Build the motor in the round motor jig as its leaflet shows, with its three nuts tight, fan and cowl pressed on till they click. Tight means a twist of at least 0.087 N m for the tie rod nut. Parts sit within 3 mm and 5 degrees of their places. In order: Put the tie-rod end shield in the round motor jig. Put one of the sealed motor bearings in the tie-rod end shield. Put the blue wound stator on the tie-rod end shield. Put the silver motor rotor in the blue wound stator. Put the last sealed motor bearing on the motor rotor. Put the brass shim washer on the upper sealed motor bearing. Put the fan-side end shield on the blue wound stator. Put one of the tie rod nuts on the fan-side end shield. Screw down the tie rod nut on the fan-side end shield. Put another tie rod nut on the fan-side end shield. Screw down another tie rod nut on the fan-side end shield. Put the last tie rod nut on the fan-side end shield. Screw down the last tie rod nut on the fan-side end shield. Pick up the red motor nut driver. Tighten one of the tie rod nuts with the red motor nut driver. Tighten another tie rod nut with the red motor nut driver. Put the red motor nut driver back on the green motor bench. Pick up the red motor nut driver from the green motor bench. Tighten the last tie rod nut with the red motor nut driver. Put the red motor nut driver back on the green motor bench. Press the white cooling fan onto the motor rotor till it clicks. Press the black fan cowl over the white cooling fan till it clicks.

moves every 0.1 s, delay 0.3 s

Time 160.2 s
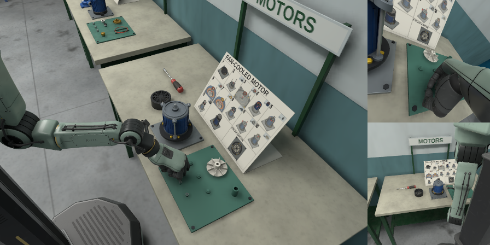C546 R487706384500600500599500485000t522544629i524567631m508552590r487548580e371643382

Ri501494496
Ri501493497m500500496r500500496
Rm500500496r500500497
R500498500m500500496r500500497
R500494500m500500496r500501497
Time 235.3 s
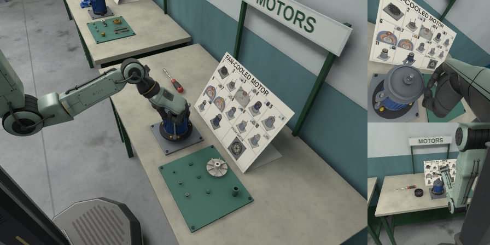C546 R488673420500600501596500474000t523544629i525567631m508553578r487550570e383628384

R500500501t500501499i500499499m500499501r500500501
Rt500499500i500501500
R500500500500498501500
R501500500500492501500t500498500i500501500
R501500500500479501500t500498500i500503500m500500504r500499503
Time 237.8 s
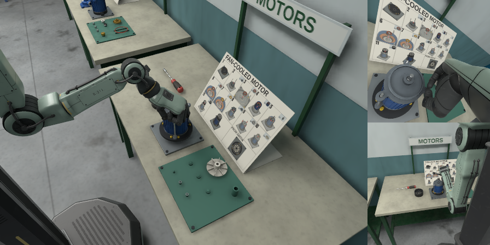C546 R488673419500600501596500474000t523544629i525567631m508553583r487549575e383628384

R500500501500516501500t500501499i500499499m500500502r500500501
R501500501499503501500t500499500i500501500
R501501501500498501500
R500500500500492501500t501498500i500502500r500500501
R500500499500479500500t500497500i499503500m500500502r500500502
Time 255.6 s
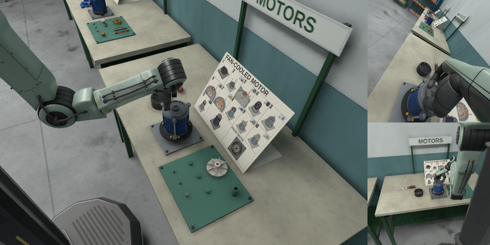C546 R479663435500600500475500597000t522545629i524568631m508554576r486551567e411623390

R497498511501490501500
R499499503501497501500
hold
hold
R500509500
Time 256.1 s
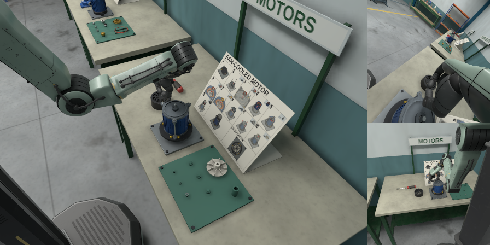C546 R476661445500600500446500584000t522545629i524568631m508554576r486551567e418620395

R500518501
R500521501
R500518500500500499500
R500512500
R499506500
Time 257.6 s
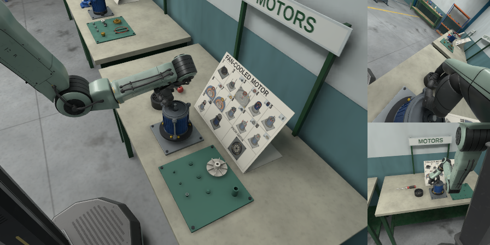C546 R476672445500600500446500584000t522545629i524567631m508554576r486551567e416621394

R500501498500545500500
R500501499500544500500
R500501499500542500500
R499501499500537499500
R499501499500534499500
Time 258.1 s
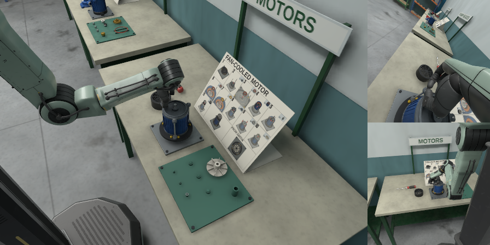C546 R477672444500600500499500600000t522544629i525567631m508554576r486551567e399626388

R499501500501533499500
R499501500501531499500
R499501500500529500500
R499501500500528500500
R499501501500528500500
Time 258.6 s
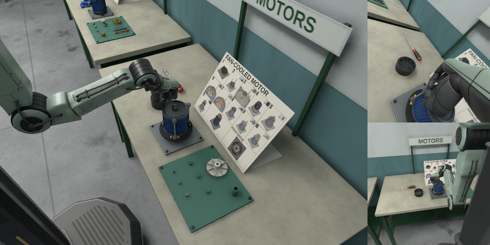C546 R476672443500600500562500578000t522544629i525567631m508554576r486551567e382628384

R499501501500528500500
R499501501500528499500
R499501501500528499500
R499501501500527500500t501510495i502492495
R500501502500517500500t501504498i501497498
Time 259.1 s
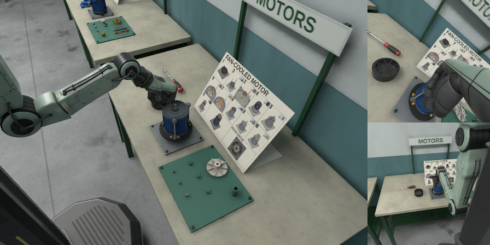C546 R476672443500600500593500536000t522544629i525567631m508554576r486551567e378628382

R500501502499505500500t500499500i500501500
R500501501499499501500
R500501501500497501500t501498500
R501500501500488500500i499501500
R501500500500478500500t500498500i499502500
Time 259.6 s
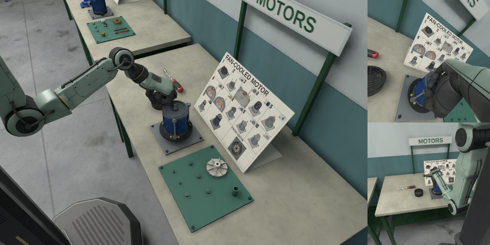C546 R476672443500600500600500507000t522544629i525568631m508554576r486551567e380628383

R501500499500473500500t500498500i500502500
R501500500501472500500t500499500m500500501r500500501
R501499501501473500500t500501500i500501500m500499506r500498505
R501499501500473499500t500501500m500500507r501497508
R501500501500473500500m500500507r501497508
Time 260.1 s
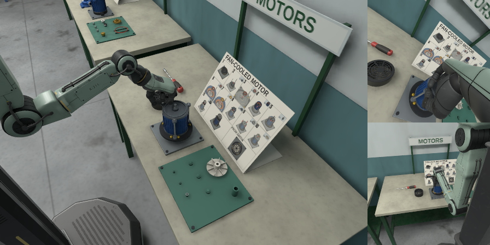C546 R476672443500600500592501540002t522541629i524570631m508554576r486551567e379628382

R500501500500472500500m499500507r501499507
R501500501501470500500m500500503r500500504
R501500501500468501500m500500503
R501499501500468501500m500500502
R500500501500465501500r500500501
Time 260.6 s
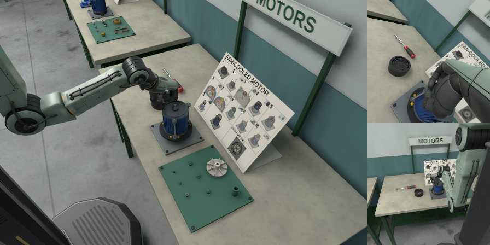C546 R476672444501600500558500581001t522542629i524571631m508553586r487548578e385628384

R500500501500461500500m500500502
R500500501500458500500
R500500501499456501500m500500501
R500500502499456501500t500501500i500498500
R500499502499472501500t500505500i501495500
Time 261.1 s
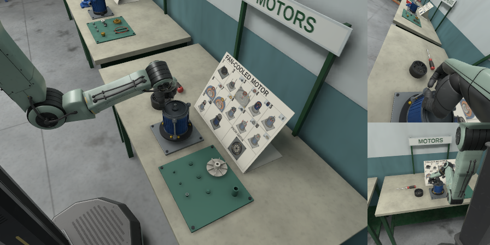C546 R476672444501600501494499600001t522542629i524571631m508553589r487548580e403625390

Ri501495500
R498500499499501501500t500504500i501495500
R498500499500505501500t500501499i500498498
R500501499500519501500t501503497i500496497m500500498r500500498
R501502499499537500500t502505497i501495497m500500496r500500497
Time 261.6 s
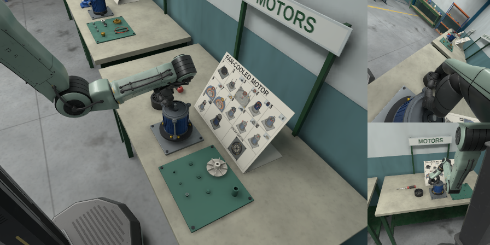C546 R476672445501600500447500585000t522544629i525568632m508553590r487548580e415621394

R500501498500544500500t501506497r500500496
R499501498500544500500t501507497i501494498m500500496r500500496
R499501498500542500500t501508497m500500496
R499501499500538499500i501493497m500500496r500501497
R498501499500535499500
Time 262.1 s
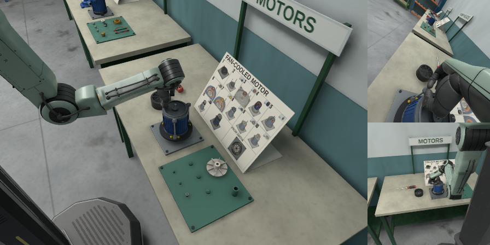C546 R477672444499600500498500600000t522544629i525567631m508553586r487548576e399626388

R498501500500533499500t502509496i502492496m500500497r500501498
R499501500500531499500t502510495r500501498
R498501500500529499500t502511494i501491495m500500498r500501498
R498501501500528500500
R498501501500528500500t502512494i501490494m500501498r500501498
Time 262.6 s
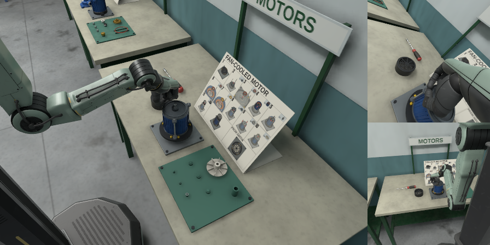C546 R477672443499600500562500578000t522544629i525567631m508553581r487550572e383628384

R499501501499528499500
R499501501499528499500t503513493i502489494m500501498r500501498
R499501501500528500500
R499501501500527500500
R499501502500517500500
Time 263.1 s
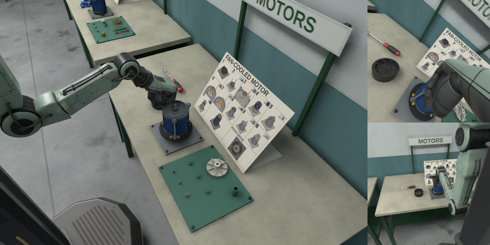C546 R476672443500600500593500536000t521544629i525567631m508554578r487551569e378628382

R500501502500506500500
hold
R500501502499500500500m500500499r500500499
hold
Rt502510494i502491495
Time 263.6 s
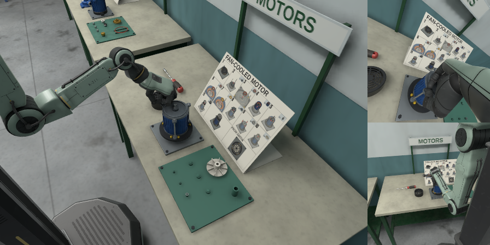C546 R476672443500600501600500505000t522544629i524567631m508554577r487552568e380628383

R500501502500499500500t501504498i501496498
R500501502500498500500t500499500i500501500m500500501r500500501
R500502502500498500500
R500502502500497500500t500499500
R500501501499488500500t500498500i499502500
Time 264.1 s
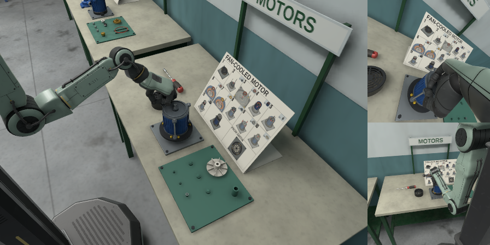C546 R476672443500600500600500506000t521544629i525567631m508554576r487552567e380628383

R501500500500478500500t500497500i499503500
R501500500500473500500t501497500
R501500500500472500500i500502500
R501499500501473500500t501501500m500499505r500498505
R501499501501473500500m500500507r500499506
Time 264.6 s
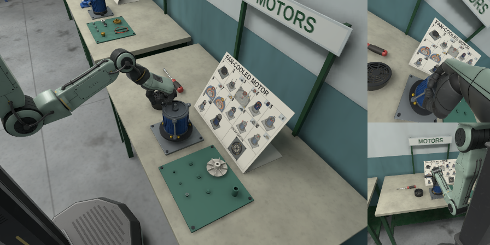C546 R476673443500600500595500530002t521541629i524570631m508554577r487552568e379628382

R501500501500473500500m500500507r500499506
R501500500500472500500i500500499m500500507r500499506
R501500501501470500500m500500503r500498505
R501500501500468500500m500500502
R501500501500467500500m500499502
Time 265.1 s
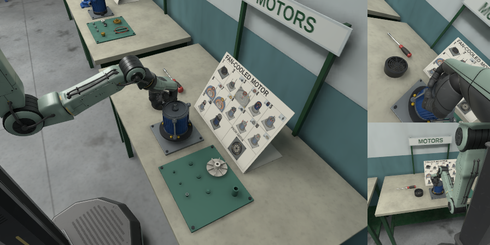C546 R476673444500600500567500574002t522541629i524571631m508554584r487550575e383628384

R500500501500465501500
R500500501499461501500
R501500501499458501500
R500500502500456501500t500501499
R499500502500457501500i500499500m500500501r500500501
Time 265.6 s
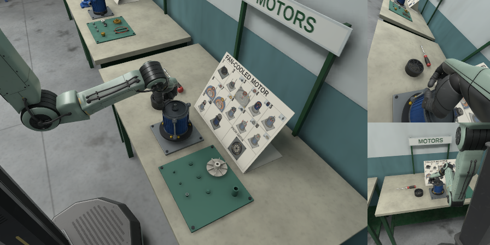C546 R476672444501600500510500600001t522541629i524571630m508552589r487548579e399626388

R499500501499472501500t500505500i501495500
Rt500499500
R499499500499500501500t500499500i500495500
R499500500499505501500t500501499i500499499
R500501499500520500500t500504498i500498498m500500498r500500498
